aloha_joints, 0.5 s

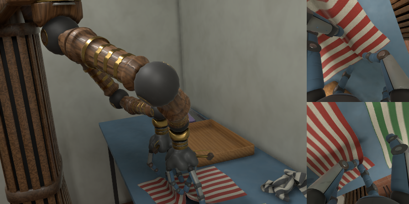R joints 64 78 -133 121 53 -62 -124, 453 -298 71, 2 0 -100, -96 -26 -2, 0, tips 0 -8 180, 116 0 177, 0 11 179, -116 0 177. L joints 27 33 -97 104 33 -98 89, 437 -84 54, 0 0 -100, -97 -22 -1, 44, tips 0 32 179, 144 0 159, 0 -32 179, -145 0 158. Torso joints 514. Base. Camera 121 -1334 725, 22 94 -26, 97 -25 -8
[0.477, 0.576, -1.691, 1.821, 0.569, -1.713, 1.555, 0.23, 0.000, 0.032, 0.179, 0.144, 0.000, 0.159, 0.000, -0.032, 0.179, -0.145, 0.000, 0.158, 1.124, 1.364, -2.326, 2.108, 0.917, -1.073, -2.167, 0.00, 0.000, -0.008, 0.180, 0.116, 0.000, 0.177, 0.000, 0.011, 0.179, -0.116, 0.000, 0.177, 0.514, 0.000, 0.000, 0.000]

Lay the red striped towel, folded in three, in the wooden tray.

[0.479, 0.570, -1.718, 1.775, 0.557, -1.660, 1.550, 0.22, 0.000, 0.031, 0.179, 0.147, 0.000, 0.156, 0.000, -0.031, 0.179, -0.145, 0.000, 0.158, 1.118, 1.352, -2.334, 2.088, 0.922, -1.066, -2.174, 0.00, 0.000, 0.015, 0.165, 0.116, 0.000, 0.177, 0.000, -0.021, 0.157, -0.116, 0.000, 0.177, 0.513, 0.000, 0.000, -0.001]
